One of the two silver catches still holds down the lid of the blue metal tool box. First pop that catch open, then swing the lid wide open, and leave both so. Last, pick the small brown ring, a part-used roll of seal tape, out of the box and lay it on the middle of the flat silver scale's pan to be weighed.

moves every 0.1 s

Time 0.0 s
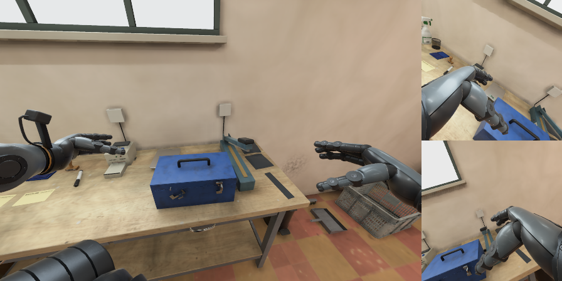C529 R564552315427546551543472586096t517487622i529606624m506607625r482607621e598610219 L423555339559547566577493436096t517513622i529394624m506393625r482393621e403607245

hold
L501500500
L503499501500501499500
L508497503501503499500
L513496505502505498500
L518495506503507496500e499500508
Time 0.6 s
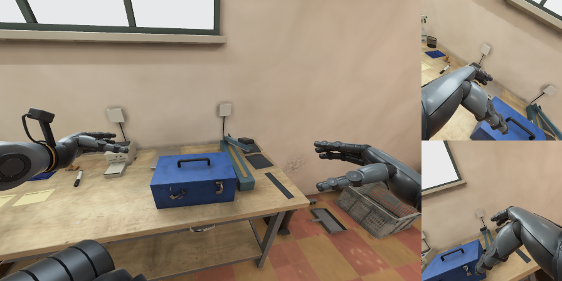C529 R564552315427546551543472586096t517487622i529606624m506607625r482607621e598610219 L427554341562545564574493433096t517513622i529394623m506393625r482393621e402607247

L523493507503509495500e497499510
L528491508503511494500e496498514
L533490508503513493500e496498517
L538488507504515492500e496498519
L543486505504516491500e496497522
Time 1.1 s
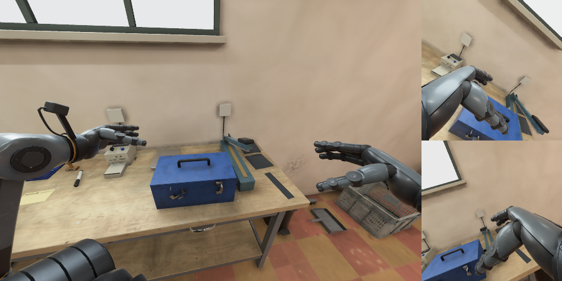C529 R564552315427546551543472586096t517487622i529606624m506607625r482607621e598610219 L443549345580533551556489418096t517513622i529394623m506393625r482393621e400606255

L546485503503517489500e496496524
L549483500502519488500e496495526
L551483497501520487500e498493528
L553482493499521487500e498492529
L554482490497522486500e498490531
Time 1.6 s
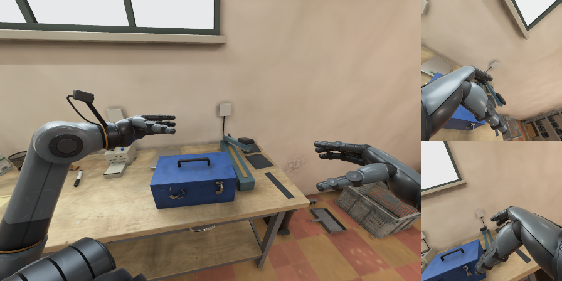C529 R564552315427546551543472586096t517487622i529606624m506607625r482607621e598610219 L471539344597512519521483404096t517513622i529394623m506393625r482393621e398602269

L554482487496522486500e498488532
L553483485493522486500e499486532
L552484484490522486500e501484533
L550487484488521487500e502482532
L547490484485519488500e502480530
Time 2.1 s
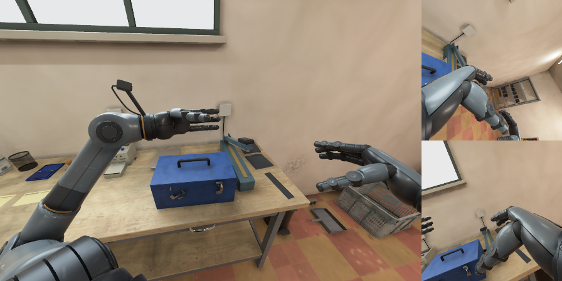C529 R564552315427546551543472586096t517487622i529606624m506607625r482607621e598610219 L500530335597486479476469408096t517513622i529394623m506393625r482393621e397593287

L546493487482517489500e503477530
L544497491479515491500e504474529
L542502496477512493500e504471527
L540508502475508495500e503469524
L536513510473504496500e504469521
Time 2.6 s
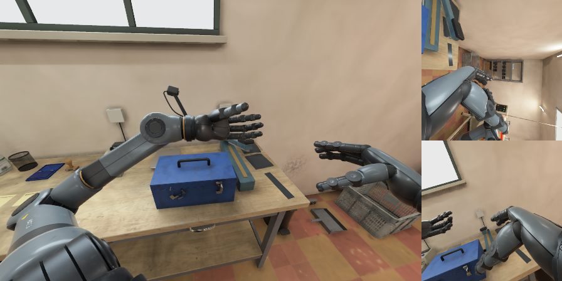C529 R564552315427546551543472586096t517487622i529606624m506607625r482607621e598610219 L521528331586462466449447432096t517513622i529394623m506393625r482393621e399579303

L531510517467501494500
L524498522457500487500
L520489523449500482500
L519489522445501480500
L521494521444503480500
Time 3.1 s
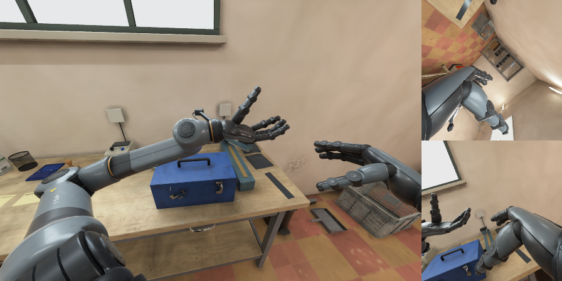C529 R564552315427546551543472586096t517487622i529606624m506607625r482607621e598610219 L535527343571430505432429484096t517513622i529394623m506393625r482393621e407573314

L524500519444504482500e525502522
L527506516444505483500e525495522
L529512512444505484500e525493521
L530517508446505485500e527490520
L531522504448505487500e528486519
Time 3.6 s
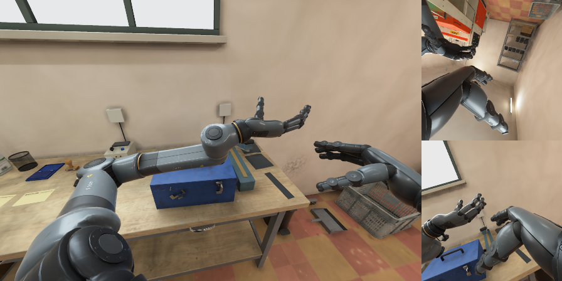C529 R564552315427546551543472586096t517487622i529606624m506607625r482607621e598610218 L550532355550454573414482548096t517513622i529394623m506393625r482393621e421572326

L531525501449503488500e526486517
L530528499451501489500e527481516
L528529496453499489500e525480514
L524530495456497489500e526479512
L521529495459494489500e526475511
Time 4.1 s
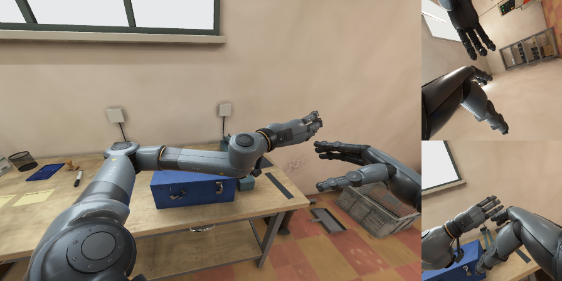C529 R564552315427546551543472586096t517487622i529606624m506607625r482607621e598610219 L565550355546517587417544535096t517513622i529394623m506393625r482393621e436563334

L516528496463492490500e523475509
L512526498467490490500e521474506
L507523499470487489500e521471504
L503521501474485489500e519472503
L499518504478484488500e519472500
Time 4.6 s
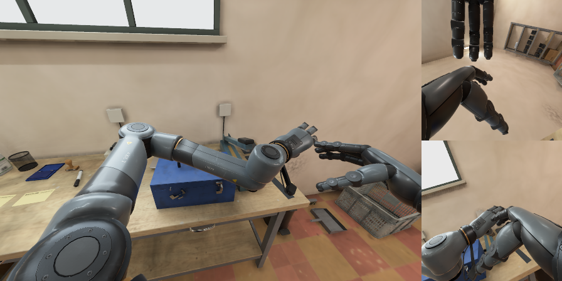C529 R564552315427546551543472586096t517487622i529606624m506607625r482607621e598610219 L571565354537556574429568484096t517513622i529394623m506393625r482393621e448549337

L495514507482483487500e516473499
L491510510485483487500e514474497
L487506513489482486500e512473496
L482502515493481486500e512473494
L478499515497481487500e511474493
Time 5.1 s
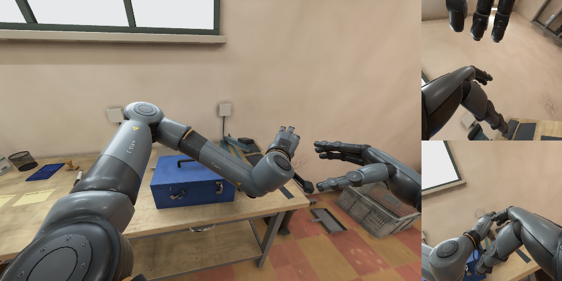C529 R564552315427546551543472586096t517487622i529606623m506607625r482607621e598610219 L565570360530565570460575448096t517513622i529394623m506393625r482393621e455534336

L474497515500481488500e508477493
L471495515502482488500e506479493
L470493514504484489500e504481493
L470490512506485490500e503482493
L470490509507486492500e502485493
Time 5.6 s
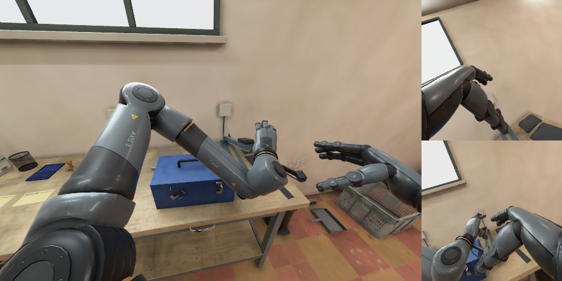C529 R564552315427546551543472586096t517487622i529606624m506607625r482607621e598610219 L550567368521556580492582444096t517513622i529394623m506393625r482393621e457523332

L472490507507488493500e501487494
L474490505508489494500e501489495
L476490504507491495500e501490494
L480491502506492496500e500492495
L483492501506494497500e500495497
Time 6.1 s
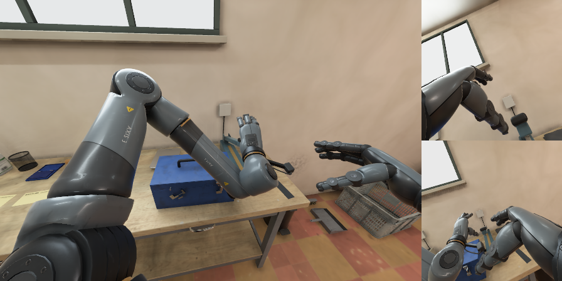C529 R564552315427546551543472586096t517487622i529606624m506607625r482607621e598610219 L534560371509541591515589458096t517513622i529394623m506393625r482393621e457517329

L487494501505495498500e501495498
L491496501503496498500e501496498
L494497500502498499500e501498498
hold
hold
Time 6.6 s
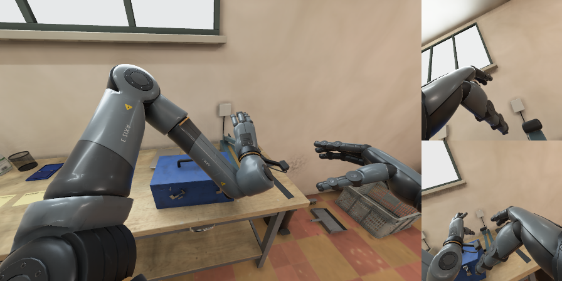C529 R564552315427546551543472586096t517487622i529606623m506607625r482607621e598610219 L530558371505536593519591464096t517513622i529394623m506393625r482393621e457515328

hold
L496512496495502501500t500497501i500503501m500503500r500503500e489510505
L491525492490505501500t500496501i500504501m500505500r500505500e476520509
L486535489486508502500t500496501m500505500r500505500e467528509
L482541486485509502500t500497501i499506500m500505500r500505500e462532507
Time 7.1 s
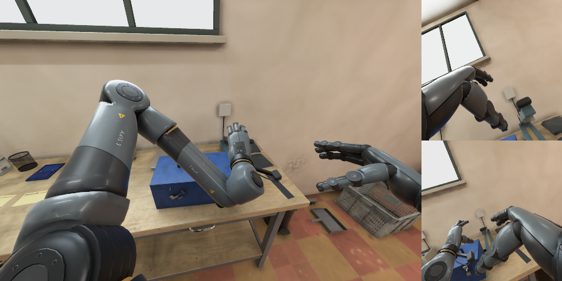C529 R564552315427546551543472586096t517487622i529606623m506607625r482607621e598610219 L526568368511548587515586451095t517509623i529398625m506397625r482398621e448523330

L479543482487508502500t500495500m500505500r500505500e462534505
L479540481489507502500t500493501i500503500m500501500e468532500
L486528486493504501500t500479502i499508502m500505500e478522500
L493515492497502500500t500497501i500503501m500502500e489514500
L496508496t500504499i500499500e495508500
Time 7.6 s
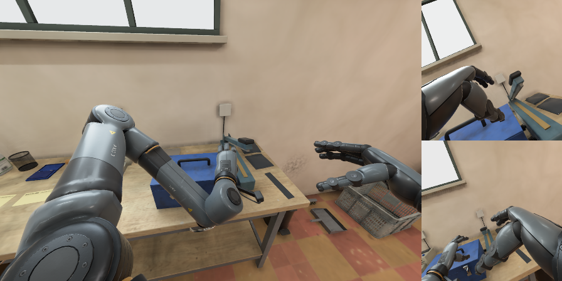C529 R564552315427546551543472586096t517487622i529606624m506607625r482607621e598610219 L518586360518562577507577436074t517496625i528407626m506403625r483402621e434537331

L496505497499500501500e493507500
L496505497e495507500
L497505497499501500500e496508499
L498507495e489519501
L496507495499501500500e485532498
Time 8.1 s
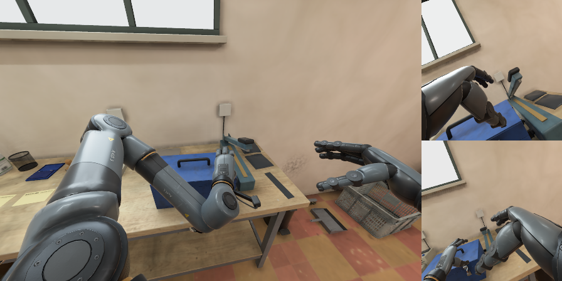C529 R564551315427546551543472586096t517487622i529606623m506607625r482607621e598610219 L517588358518563575506576435084t517504623i528403625m506403625r483402621e431542331

L493508495e479538496
L492509494e480541494
L490512492e480540490
L490514490e481540488
L488514488e481539484
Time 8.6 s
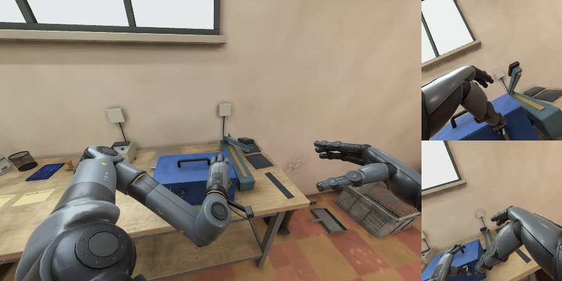C529 R564552315427546551543472586096t517487622i529606623m506607625r482607621e598610219 L511595353518564575505575434084t517504623i528403625m506403625r483402621e420564327

L487516487e481536482
L487515488e482530481
L489512490e484524482
L493506494e490514488
L498502498
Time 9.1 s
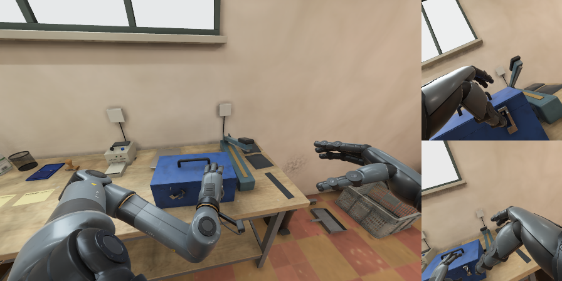C529 R564552315427546551543472586096t517487622i529606623m506607625r482607621e598610219 L506601348518564575505575434084t517504623i528403625m506403625r483402621e412578318

hold
hold
L499504507499500500500e497501496
L497507515e492502492
L496509518e495499494
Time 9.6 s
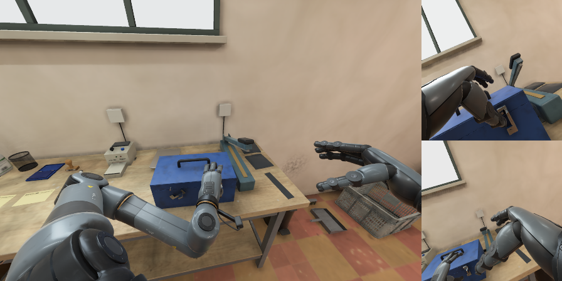C529 R564552315427546551543472586096t517487622i529606624m506607625r482607621e598610219 L505603353518565574506575434084t517504623i528403625m506403625r483402621e411579316

L497509518e496495498
L497509518500500500500e497492500
L498508517
L501504511
L505501506
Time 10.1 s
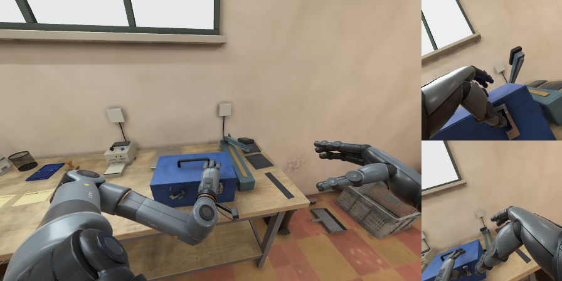C529 R564552315427546551543472586096t517487622i529606624m506607625r482607621e598610219 L504606360518565574506575434084t517504623i528403625m506403625r483402621e409576316

L509500503
L511501503
L511503503
L511504504
L512506503
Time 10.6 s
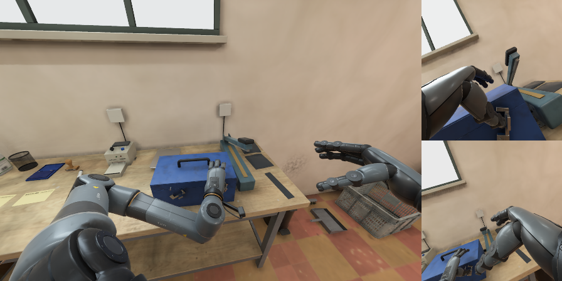C529 R564552315427546551543472586096t517487622i529606624m506607625r482607621e598610219 L510608363518565574506575434084t516504623i528403625m506403625r483402621e414582318

L512508502t501499501
L510509501
L507510501
L504508500t502499500
L502507501
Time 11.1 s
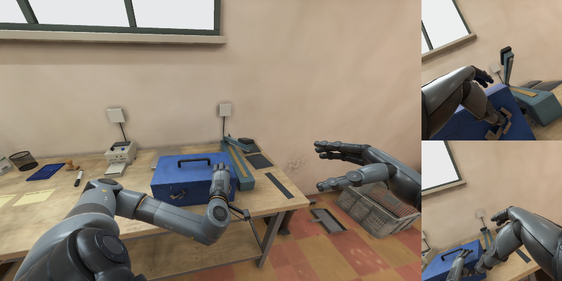C529 R564551315427546551543472586096t517487622i529606624m506607625r482607621e598610219 L514611363518565574505575434080t515500624i528403625m506403625r483402621e418587319

L502506502t504503499
L502503500t504505499
L499499495t504506499
L496494490501498500500t504508499
L488493490501493500500t503508499e501501500
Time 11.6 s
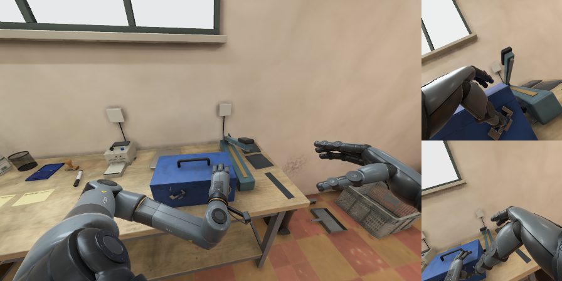C529 R564552315427546551543472586096t517487622i529606624m506607625r482607621e598610218 L512610359516565574506575434085t519504623i528403625m506403625r483402621e417587318

L482495494500488501500t500502500
L481497497500487501500t498499500
L485499498499489501500t498497500e503512495
L491499499500494501500e501508496
L497499500500498501500e500504498
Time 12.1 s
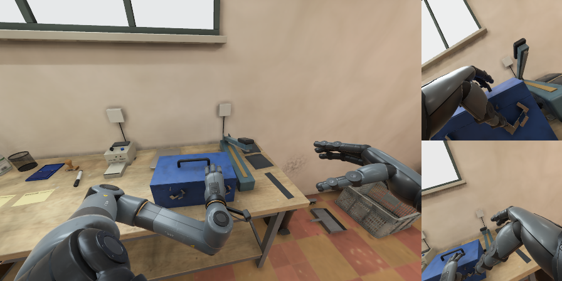C529 R564552315427546551542472586096t517487622i529606623m506607625r482607621e598610219 L504609358502565576516574435084t517503623i528403625m506403625r483402621e419591317

Le500502499
L500500500
hold
L500500501
L500501508
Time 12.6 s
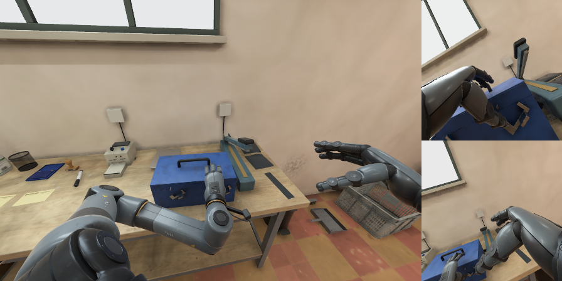C529 R564552315427546551543472586096t517487622i529606623m506607625r482607621e598610219 L505609359502566575516574435084t517503623i528403625m506403625r483402621e419591316

L499502514501499500500
L498501514
L499500510
L499496505
L499492502
